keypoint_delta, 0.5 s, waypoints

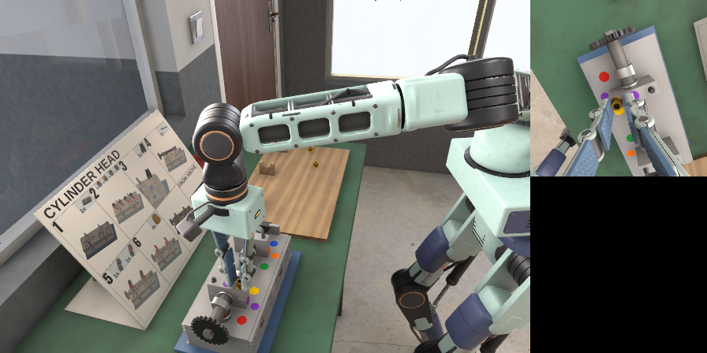R -78 546 502, 0 100 0, -91 0 41, 19. Base. Camera 688, -3 56 83, 100 6 0

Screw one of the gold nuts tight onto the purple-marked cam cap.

R501500501475499498523499499 B500500500
